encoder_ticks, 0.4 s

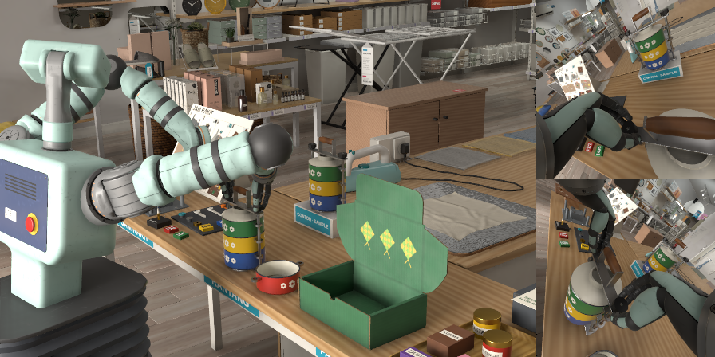R joints 107 80 -101 116 -101 39 -151, 503 -175 185, -9 18 -98, 89 46 0, 24, tips 13 21 104, 18 58 106, 3 58 105. L joints 137 22 -122 96 106 -66 154, 531 -34 186, 11 -18 -98, -85 -52 0, 24, tips 13 -21 105, 18 -57 105, 3 -58 105. Torso joints 220. Base. Camera -776 -1477 812, 68 67 -29, 69 -72 -4
3269,2955,894,3373,895,2496,330,24,13,21,104,18,58,106,3,58,105,3608,2299,663,3137,3253,1302,3795,24,13,-21,105,18,-57,105,3,-58,105,220,0,0,2048

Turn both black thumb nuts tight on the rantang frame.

3267,2956,895,3372,900,2494,325,22,13,21,104,18,59,106,3,53,105,3607,2298,664,3135,3256,1300,3794,20,12,-21,105,18,-56,105,3,-54,105,220,0,0,2048
